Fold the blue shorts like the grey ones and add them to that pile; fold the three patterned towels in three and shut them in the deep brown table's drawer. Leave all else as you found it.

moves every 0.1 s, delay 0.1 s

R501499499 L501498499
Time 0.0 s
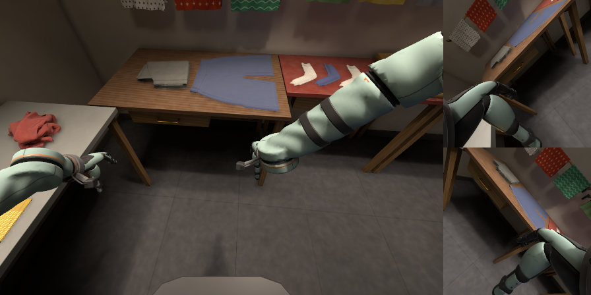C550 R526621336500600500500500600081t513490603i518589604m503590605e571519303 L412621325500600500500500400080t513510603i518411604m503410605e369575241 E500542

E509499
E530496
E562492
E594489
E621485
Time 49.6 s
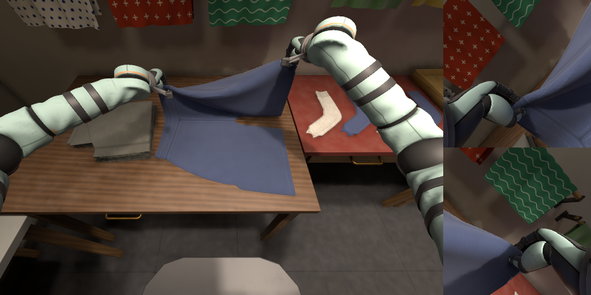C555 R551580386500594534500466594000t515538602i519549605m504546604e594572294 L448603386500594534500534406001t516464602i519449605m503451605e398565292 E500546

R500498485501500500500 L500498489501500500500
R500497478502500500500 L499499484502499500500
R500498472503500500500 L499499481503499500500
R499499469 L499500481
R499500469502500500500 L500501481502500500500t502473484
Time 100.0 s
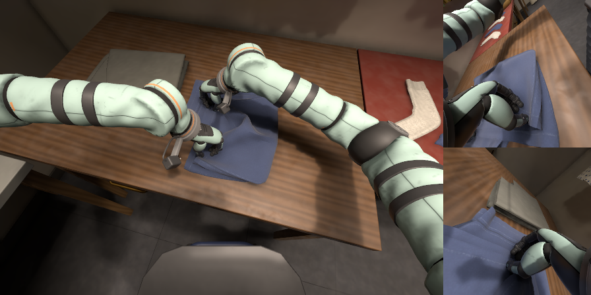C562 R491609342500600500423500563008t513530603i518550604m503551604e573578292 L489607303484599494408483465014t513474604i517447605m503447605e402550291 E500546

Rt501507498i500496499
Rt500501500i500499500m500499500
Rt500499501i500500501
Rt500497501i500501501m500500501
Rt500496502i500502501
Rt500495502m500501501
Rt500495502i500503501 L499499497
L497499495
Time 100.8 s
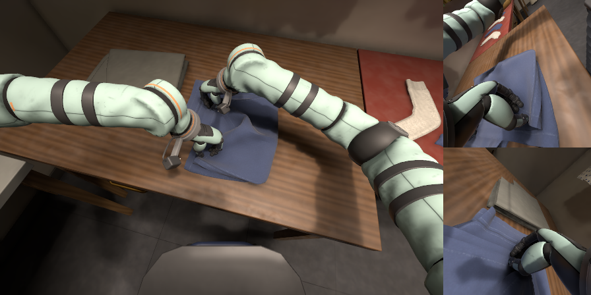C562 R491609342500600500423500563001t513534602i517547604m504549604e573578292 L489607303484599494408483465014t513474604i517447605m503447605e402550291 E500546

Rt500496501 L496500492
L495500490
Rt500496501i500502501 L494500489
L494500488
L494499488
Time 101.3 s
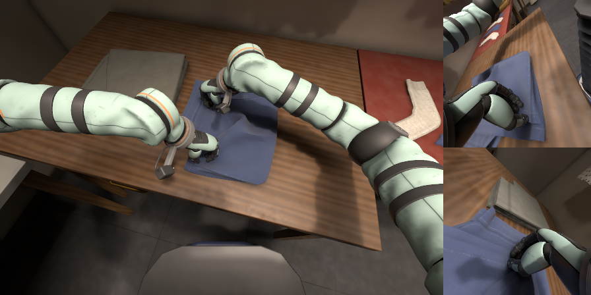C562 R491609342500600500423500563004t513532603i517549605m504549604e573578292 L487608298484599494408483465014t513474604i517447605m503447605e400550289 E500546

L495499489
Rm500501501 L496499489
L496499490
L497500493
L498500495
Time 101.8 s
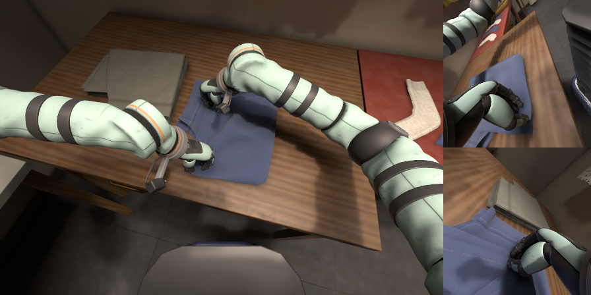C562 R491609342500600500423500563005t513532603i517549605m504550605e573578292 L484608293484599494408483465014t513474604i517447605m503447605e397550287 E500546

hold
hold
hold
R500494499 L500493500
R501487499 L500487501
R501482499 L500483504500500499500
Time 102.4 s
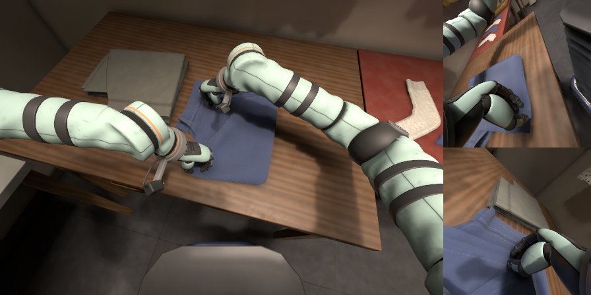C562 R491608342500600500423500563006t513531603i517549605m504550605e573577292 L483607292484599494408483465014t513474604i517447605m503447605e396549287 E500546

R502479499500499500500 L499481507501500498500
R505478499500498500500t500496501i500503500m500503500 L497481510501500497500
R508480499500498500500 L495483512501500496500
R513482498500498500500 L493485515502500496500
R518483498500498500500 L491487518502500495500
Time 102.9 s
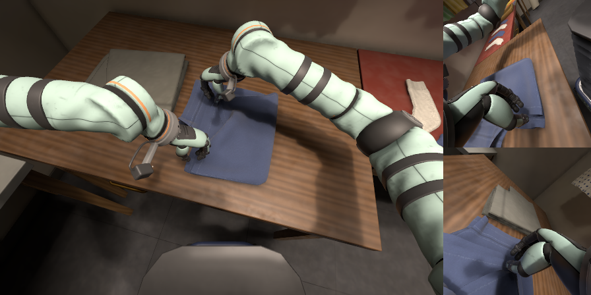C562 R493598342500600500421500562012t513527604i517552605m504552605e575572294 L482598297488599495407487465014t513474604i517447605m503447605e393543285 E500546

R523485498500497500500 L488488521502500495500
R526488498500497500500 L486490522502500496500
R526490498500498500500 L487493522502500496500
R525493498499498500500 L488495521502500496500
R520496498 L490497517
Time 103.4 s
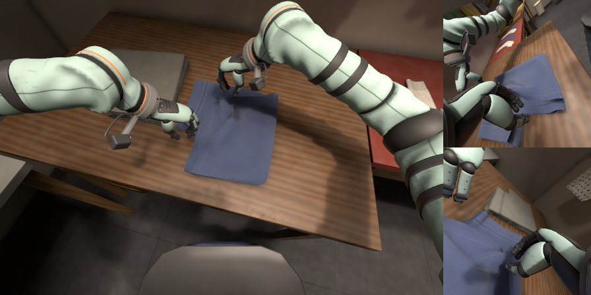C562 R504591341500600501419500558014t513526605i517553605m504553605e586568292 L476593308496600499406496465014t513474604i517447605m503447605e386542278 E500546

R514497499500499500500 L493498512501500499500
R508498499 L496498505
hold
L500499499500500500500
hold
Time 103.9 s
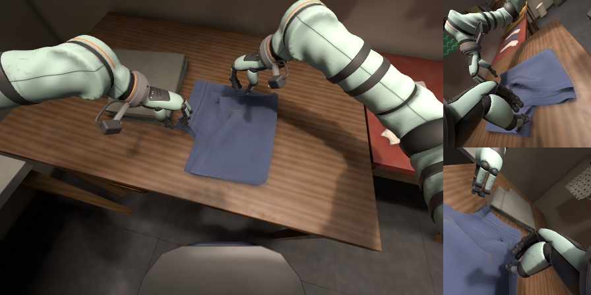C562 R512590341500600500418500557014t513526605i517553605m504553605e591568290 L472592315500600500406500465014t513474604i517447605m503447605e384542277 E500546

hold
R503498499500499500500t500499500i500501500m500501500e498504499 L505499497500497500500t500502500i500499500m500499500
R506499500500498500500t500497500i500502500m500502500 L510498495500494500500t500503500i500497500m500497500
R509500500500497500500t500496500i500503500m500503500 L515498493500491500500t500504500m500496500
R512500500500496500500t500498500 L519498492500488500500m500498500
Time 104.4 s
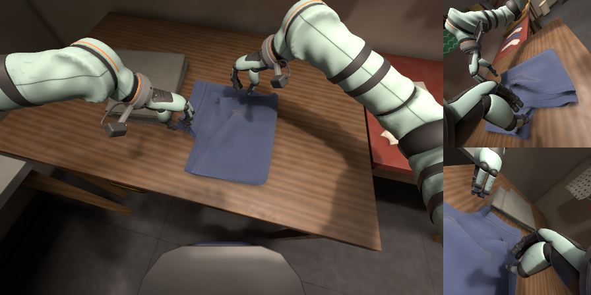C562 R514590341500600500417500555016t513525605i517554605m504554605e591569290 L474593314500600500408500461016t512475604i517446605m503446605e386542278 E500546

R513499500500495500500t500495500i500505500m500505500 L522498491500487500500t500505500i500496500m500496500
R513500501500495500500t500498500i500502500m500502500 L522498490501487500500t500503500i500497500m500498500
R513500501500495500500t500494500i500505500m500505500 L521497490501487500500t500505500i500494500m500495500
R513500500500495500500t500498500i500502500m500502500 L521497491500487500500t500502500i500498500m500498500
R513499500500496500500t500494500i500506500m500506500 L521498491500487500500t500506500i500494500m500494500
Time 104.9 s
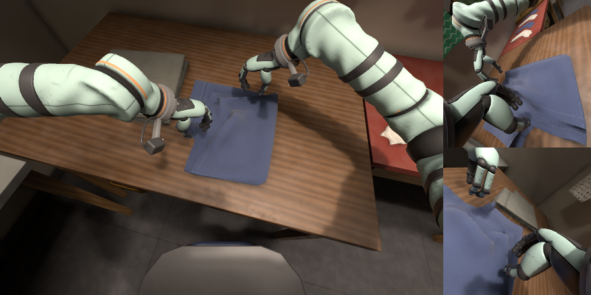C562 R520591342500600500412500548025t513520605i517558605m504558605e594569287 L485592310500600500420500440026t512480604i517441605m503441605e394543285 E500546

R512500500500496500500t500498500i500501500m500501500 L521498491500487500500t500502500i500498500m500498500
R512500500500495500500t500493500i500506500m500506500 L521498490500487499500t500507500i500494500m500493500
R513500501500495500500t500498500i500501500m500501500 L521497490501486499500t501502500i500499500m500498500
R513499501500495500500t500493500i500507500m500507500 L521497491501486500500t501507500i500494500m500493500
R512499500500496500500t500499500i500502500m500501500 L521498491500487500500t500502500i500498500m500499500
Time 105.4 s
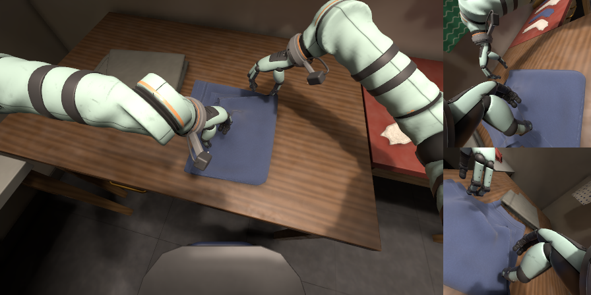C562 R527592343500600500408500539038t513514605i517564605m504565605e598569285 L497592306500600500438500422039t512486604i517435605m503435606e408542294 E500546

R512500500500496500500t500494500i500507500m500507500 L520498490500487500500t500507500i500493500m500494500
R512500500500495499500t500498500i500501500m500501500 L520498490500487500500t500502500i500498500m500499500
R511500500500496499500t500493500i500506500m500507500 L518498492500488500500t500507500i500493500m500493500
R509499500500497500500t500498500i500501500m500501500 L515498493500490500500t500502500i500499500m500498500
R506499500500497500500t500494500i500506500m500506500 L512498494500493500500t500505500i500495500m500495500
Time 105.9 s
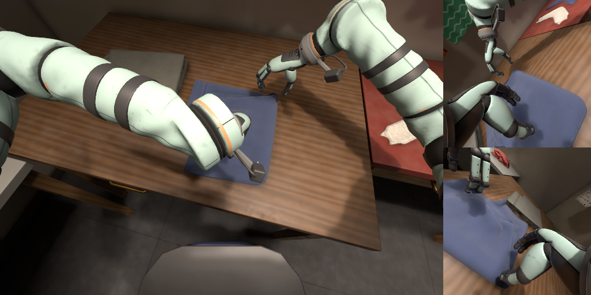C562 R534593344500600500405500531048t512509605i518570605m504570605e600569284 L508592301500600500459500409050t513492605i517429605m503430606e427538301 E500546

R504499500 L508498495500495500500
hold
hold
hold
hold
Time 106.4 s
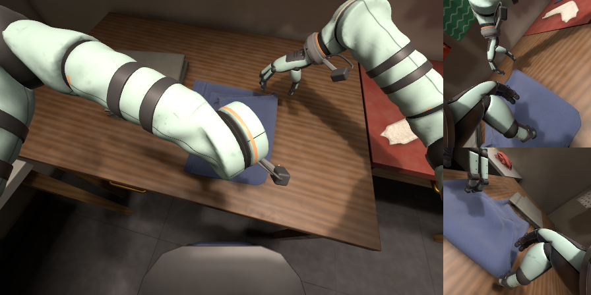C562 R536593344500600500404500529059t512503605i518575605m504575605e600569283 L512592300499600500467500406059t513496605i518425605m503425606e434535301 E500546

hold
hold
hold
R499497499500499500500
hold
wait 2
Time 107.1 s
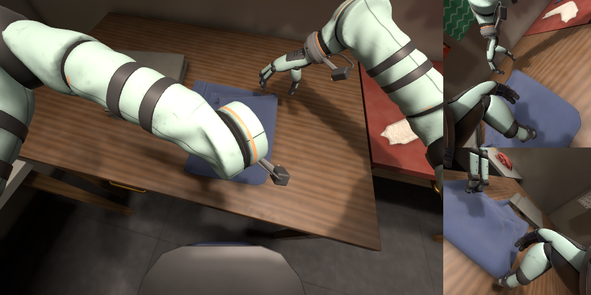C562 R536593344500600500404500528060t512503605i518575605m504575605e600568284 L512592300500600500466500406059t513497605i518425605m503425606e434535301 E500546

hold
R500499499 B499499501
R501499499500501500500 L499499500 B499499503
R502498499 L501498500500501500500 B498498504
R502498500501501500500 L501498501 B498497505
R504498500501502500500 L501499501500501499500 B497497507
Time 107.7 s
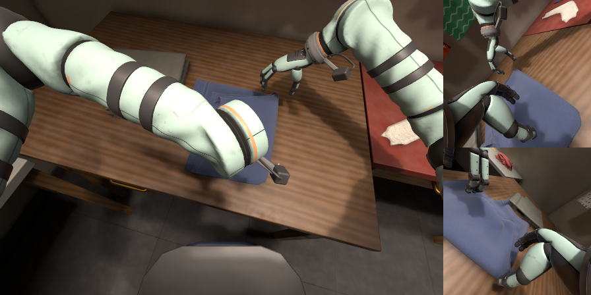C562 R537593344500600500404500529060t512503605i518575605m504575605e601569283 L512591300500600500466499406059t513497605i517425605m503425606e434535301 E500546

R505498501 L501499502500502500500 B496496509
R504498501500502499500 L501498502501502500500 B496495510
R505498501500502499500 L503498503501502500500 B495495511
R506499501500502500500 L503499504500502500500 B494495512
R507498501500503500500 L502499503500503500500 B494494513
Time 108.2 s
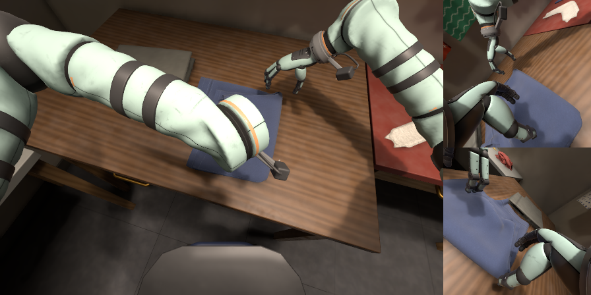C562 R540593345500600500405500533060t512503605i518575605m504575605e602568282 L514592302500600500462500407059t513497605i517425605m503425606e434537302 E500546

R507498501500503500500 L503498503500503500500 B494493514
R508499501500503500500 L504498505500503499500 B493492515
R509499501500503500500 L504499505500503499500 B492492516
R510498501500504500500 L504498504500503500500 B492492517
R510497501500504500500 L504498505500504500500 B492491519
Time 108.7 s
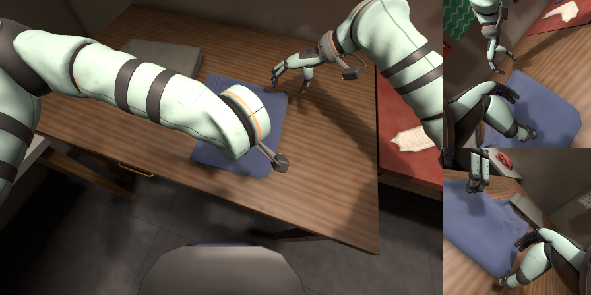C562 R545593347500600500408500538060t512503605i518575605m504575605e604568280 L516592305500600500457500410059t513497605i517425605m503425606e433539302 E500546

R510498502500504500500 L505499506501504500500 B492491520
R511499502500504500500 L506499506501504500500 B491490520
R511499501500504499500 L505498505500504500500 B490490520
R512498500500504499500 L506498505500504499500 B490490521
R512497501501504500500 L506498505500505499500 B490489522
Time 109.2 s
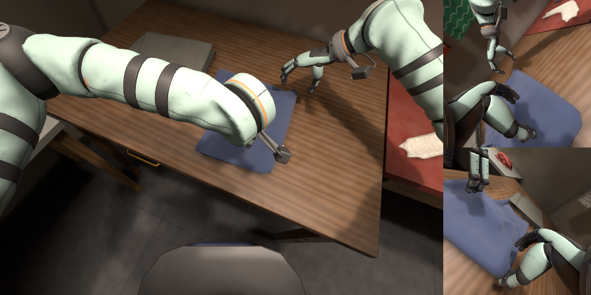C562 R551593348500600500411500545060t512503605i518575605m504575605e607567278 L519591309499600500450500413059t513497605i517425605m503425606e434541303 E500546

R512498501501505500500 L506499506500505500500 B490489523
R513499501500505500500 L507499506500504500500 B490489524
R513498501500505500500 L507498507500504499500 B490488524
R512498500500505500500 L507498506500505499500 B489488523
R513498499500504500500 L507499505501505500500 B489488524
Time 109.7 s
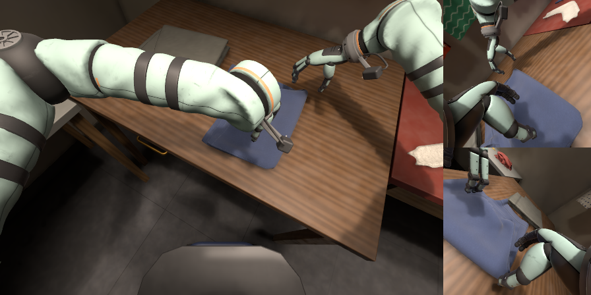C562 R559593349500600500415500553060t512503605i518575605m504575605e611566275 L523591313500600499443500418059t513497605i517425605m503425606e435543303 E500546

R513498499500504500500 L507499505501505500500 B489488524
R513498500500505499500 L507498506500505500500 B489489524
R513498500500505499500 L507498506500504500500 B490489524
R513498499500505500500 L507498505500504499500 B490488524
R513499499500505500500 L508499505500505499500 B489488524
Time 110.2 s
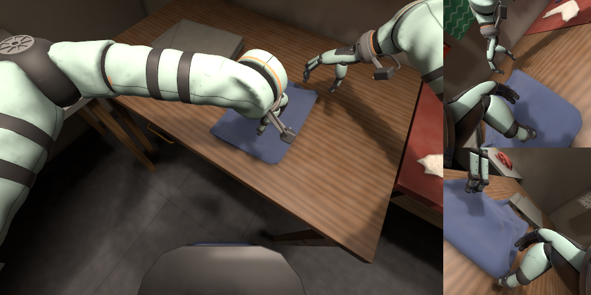C562 R566593350500600500421500561060t512503605i518575605m504575605e614565272 L528592317500600500435500424059t513497605i517425605m503425606e438545303 E500546

R513498498500505500500 L509499505501505500500 B489489524
R513497497500505500500 L508498504501505500500 B490489523
R512498497500504500500 L507498504500504499500 B490489523
R512499498500504500500e502503496 L507499505500504500500 B490489523
R512498498500504499500 L507498504500504500500 B490489522
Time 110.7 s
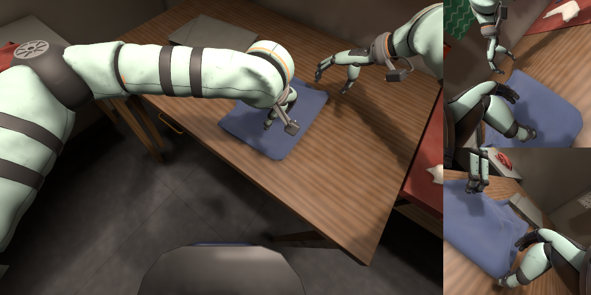C562 R574593349500600500426500568060t512503605i518575605m504575605e617564268 L533592320500600500429500430059t513497605i517425605m503425606e441547303 E500546

R511498497500504499500 L507498503500504500500 B490489521
R511498497501504500500 L507498503500504499500 B491490520
R511498497501504500500 L507498503501504499500 B491491520
R509499498500504500500 L506499503501504500500 B492491519
R508498497500504500500 L506499502500504500500 B492491518
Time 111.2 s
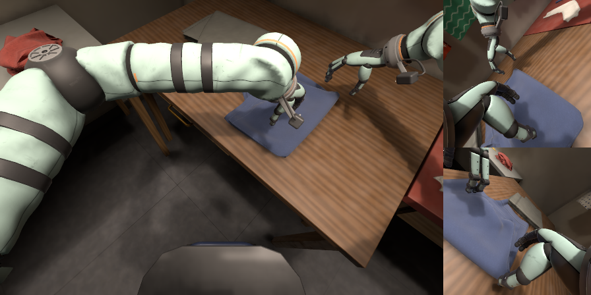C562 R580593348500600500432500573060t512503605i518575605m504575605e620564264 L537592322500600500423500436059t513497605i517425605m503425606e444548303 E500546

R509498497500503500500 L506499502500503500500 B492492517
R509498497500503500500 L505498501500503500500 B493493516
R507498497500503499500 L504497501500503499500 B494493514
R506498497500503499500 L504498502500503499500 B494493513
R506498497500502500500 L504499501 B494494513
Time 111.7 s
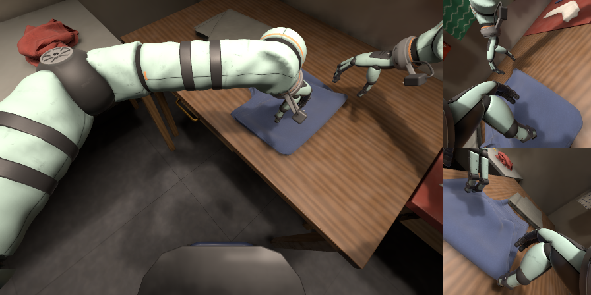C562 R585593347500600500436500577060t512503605i518575605m504575605e622563262 L540592324500600500419500441059t513497605i517425605m503425606e447548302 E500546

R506498497500502500500 L504499501500502500500 B495495512
R504498497500502500500 L503498500 B495495510
R503498498500502500500 L502498500501502500500 B496495508
R503498498 L502498500 B497496507
R503499498500501500500 L502499500500501500500 B497497506
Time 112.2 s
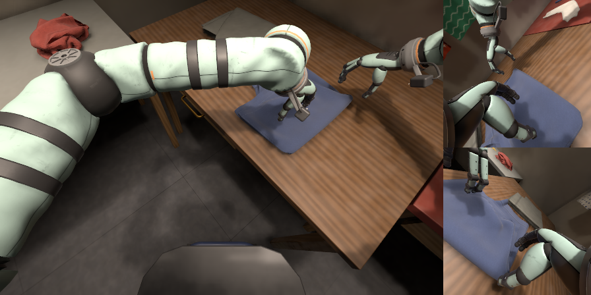C562 R588593346500600500439500580060t512503605i518575605m504575605e623562260 L543592325500600500417500444059t513497605i517425605m503425606e450549302 E500546

R502498498 L501499500 B498498505
R501497498500501500500 B499499503
B499499502
hold
L500498499
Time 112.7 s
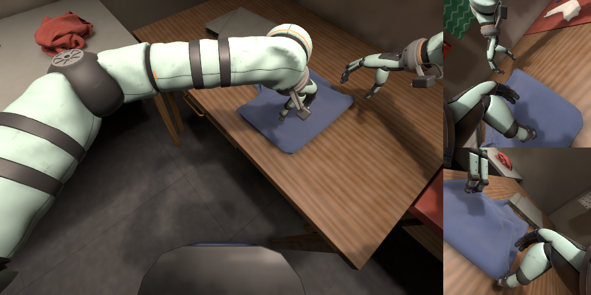C562 R590593346500600500441500580060t512503605i518575605m504575605e624562259 L543592325500600500417500444059t513497605i517425605m503425606e451549301 E500546

hold
hold
L499498498500497499500
R499498498t500499500 L500498496500494499500
R498498498501500500500t500504500i500497500m500498500 L501499494501490499500
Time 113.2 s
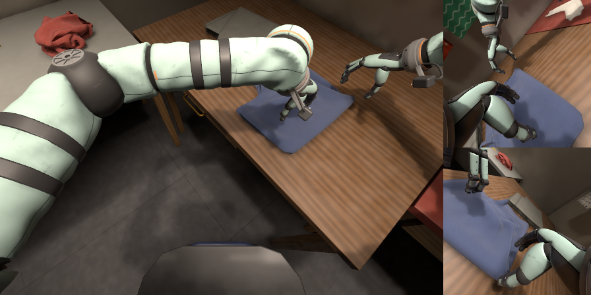C562 R590593346500600500441500580060t512503605i518575605m504575605e624562259 L544592325500600500419500442059t513497605i517425605m503425606e451549301 E500546

R498498498t500501500i500499500m500499500 L502499493501487498500
R498499497501499501500t501505500i500496500m500498500 L502499493501486498500
Rt500498500i500501500m499500500 L502499493501485498500t500499500i500501500
R498499498501500501500t500499500m500501500 L502499493500485498500
R498500498m500501500 L502500493500486498500
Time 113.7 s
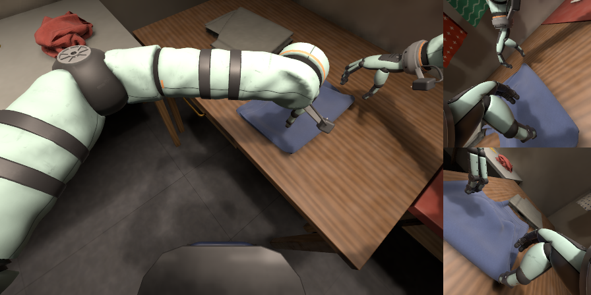C562 R589593345499600501440498580056t513505605i518573605m503574605e624562258 L545592322503600502436503423059t513496605i517425605m503425606e453547301 E500546

R498500497501499500500 L501500493501486498500m500501500
R498500497501499500500m500499500 L501500494501486499500i500501500
R499500498t500504500i500497500m500498500 L502501494501486499500
R499500498501500501500t500500499i500499500m500499500 L501501494501485498500
R499500498t500505500i500496500m500498500 L501501494501485498500
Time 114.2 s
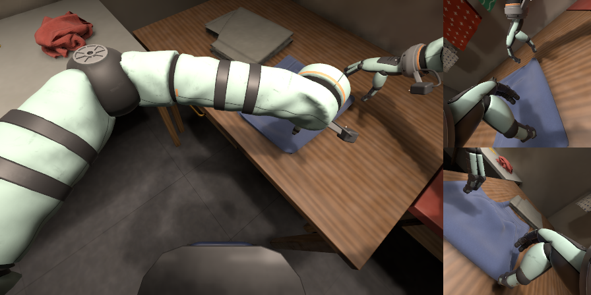C562 R588594345498600502439497579057t512505605i518574605m503574605e624563257 L547593319505600504457506410057t513496605i517426605m503426606e459546300 E500546

R498501498501500500500t500499500i500501500m500500499 L501501494501486498500i500501500
R498501498501499500500i500501500m500501500 L501502494500486498500t500499500
R499501498501499501500i500501500m500501500 L501502495500485498500t500499500
R499502498 L501502495501485499500m500501500
R499502498501500501500 L501503495501486499500m500500499
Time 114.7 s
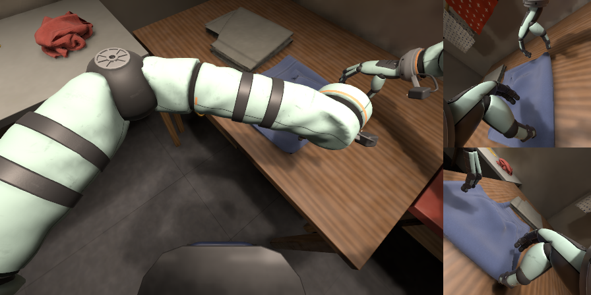C562 R588595344496600504439494579055t512506605i518573605m503574605e624564256 L548595317508599506485507401056t513495605i517427605m503426606e466546297 E500546

R499501498m500499500 L501503495501486498500t500499500m500501500
R499502498501500500500t500499500m500499500 L500503495501486498500i500501500e515497494
R499502499501499500500t500504500i500497500m500498500 L500503495501486498500
R499502499501499501500t500501500i500499500m500499500 L500503496501486498500
R499503499t501506500i500496500m500498500 L500503496500487498500
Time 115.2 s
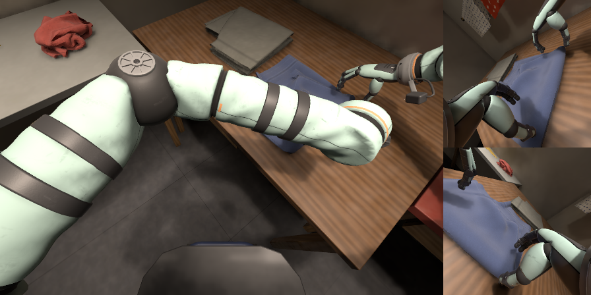C562 R588598344495600506438492578053t512507605i518572605m503573605e624566255 L549598315509599510515509402055t513495605i517428605m503427605e474544294 E500546

R499504498501500500500t500499500i500501500m500501500 L500504496500489499500e513498493
R499506498 L500506496e508502495
R499508498m500501500 L500509496500498500500e504511497
R499511499 L499512496
R499514499 L499514497
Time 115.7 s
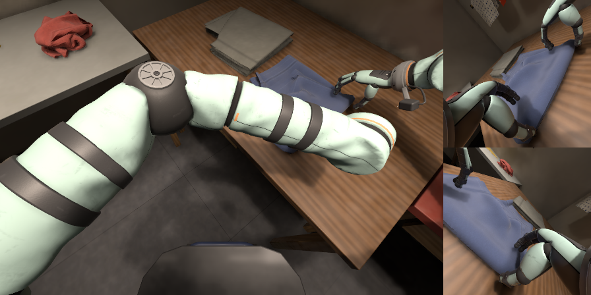C562 R588602344495600507438491578053t512507605i518572605m503573605e624568254 L549602313509599511528508405055t513495605i517428605m503427606e479546292 E500546

R499513499 L500513498
R500511499 L500511497
R500509498 L499508497
R499506498 L499506498
R499502499 L499503499m500501500
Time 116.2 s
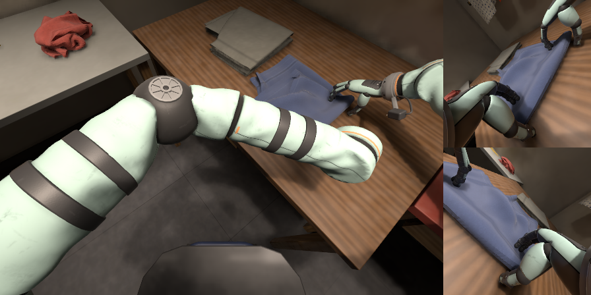C562 R588609344494600507438491578054t512506605i518572605m503573605e623572253 L549609313509599512528509405055t513495605i517428605m503426605e479550291 E500546

hold
Lm500502500
Li500499500
Ri501499500m500499501 Lt500499500i500501500
R499501500t500502500m500499500 Lt500498500i500502500
R498501501t501512499i500492500m500496500 L499501500t500487500i500509500m500504501
Rt500502500i500497500m500497500 L499501501t500497500i500504500
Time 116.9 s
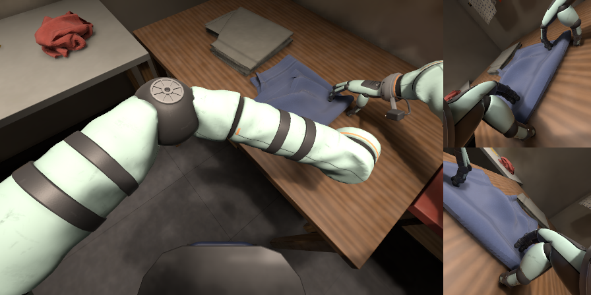C562 R588609344494600508438490578052t513507605i518572605m503573605e623573253 L550609313509599512528510405054t513493605i518428605m504426604e480551291 E500546

R498501501t500506500i500495500m500497501 L499501501t500497500i500504500m500505501
Rt500499500i500499500m500500501 L499501501t500500499i500502500m500505501
R499501500t500502500i500496500m500495501 L499502501t500498500i500503500
R498502500t500502500i500495500 L499502501t500496500i500504500m499505501
R498502501t500503500m500495500 L499502501t500496500i500504500
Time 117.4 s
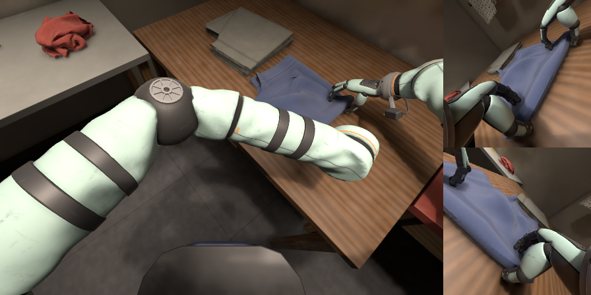C562 R587609345494600508438490578042t513513605i517567605m503568605e623573254 L549609314509599513528510405043t513487604i518434605m504430605e480551291 E500546

R498502501t500504500i500495500m501495500 L499502501t500496500i500504500m500504500
Rt500504500i500495500m501495500 L499502501t500496500i500504500m500505500
R499502500t500504500i500495500m500495500 L499502501t500496500i500505500
R499502500t500504500i500495500 L499502501t500496500i500505500m500505501
R498503500t500505500i500495500m500495500 Lt500496500i500505500
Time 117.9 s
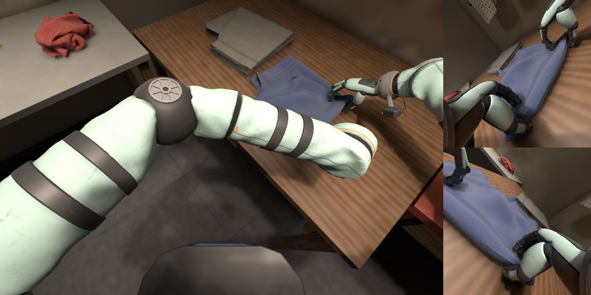C562 R587609346494600508438490578033t513517605i517563605m503563605e622573255 L549609315509599513528510405034t513483605i518439605m504435604e479551291 E500546

R498503501t500505500i500495500 L499503500t500496500i500505500m500504501
Rt500505500i500495500m500495501 L499503501t499495500i500505500m500499501
R499503500t500506500i500494500 L499503501t499495500i500506500
R499503501t499507499i500494500m500495500 L499503501t499495500i500506500
R499504501t499503499i501493499m500499499 L499503501t499494500i500504500
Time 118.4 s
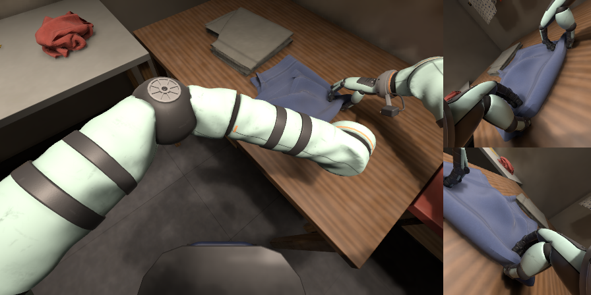C562 R586609347494600508438490578027t513520605i517559606m503560606e622574256 L549609316509599513528510405027t514479605i518442606m504437604e479551292 E500546

R499504501i501492499 L499504502i500502499
R499504501t501514497i500491498m501496499 L499504502t499494499
R498504501t502529491i499483495m501491498 L498504502t499493499
R498504501t504540482i499476489m501488496 L498504503t499494498i500504499m500499501
Rt504536482m500489496 Lt500481493i500513496m500504500
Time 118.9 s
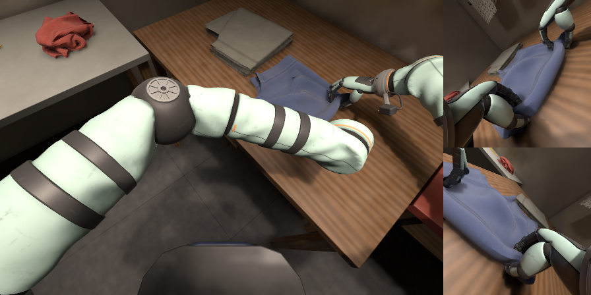C562 R585609348494600508438490578012t514529603i517551605m504555604e621574258 L549609317509599512528509405022t514475605i518443605m504438604e479551292 E500546

R499505502t503527485i500480491m500491497 L499504503t502469485i499521492m500508498
L499504502t503466482i499524490m500510498
hold
Rt504527485i501479491m500491497 Lt501475486
Rt504528484i501478490m500490496 Lt501475485i499522491m500506498
Lt501474485m500507498
